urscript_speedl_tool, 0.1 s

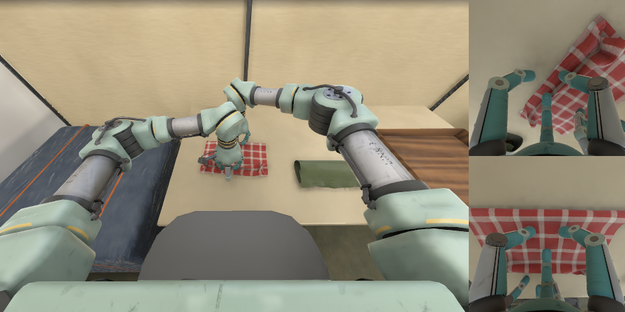R 10 497 477, 0 100 -1, 84 0 -55, 44, tips 0 -30 147, 26 15 146, -26 15 147. L -22 496 340, 0 100 -1, -87 0 50, 44, tips 0 30 146, 26 -15 146, -26 -15 147. Base. Head 0 50. Camera 529, 0 77 64, 100 0 0

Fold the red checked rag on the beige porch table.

speedl(in_tool([-0.002, -0.002, 0.005, 0.00, 0.00, 0.00]), a=5) # right
rq_move(176) # right
set_thumb([0.000, 0.000, 0.000]) # right
set_index([0.000, 0.000, 0.000]) # right
set_middle([0.000, 0.000, 0.000]) # right
speedl(in_tool([0.001, 0.004, 0.003, 0.00, 0.00, 0.00]), a=5) # left
rq_move(175) # left
set_thumb([0.000, 0.000, 0.000]) # left
set_index([0.000, 0.000, 0.000]) # left
set_middle([0.000, 0.000, 0.000]) # left
set_base([0.000, 0.000, 0.00])
set_head([0.00, 0.00])
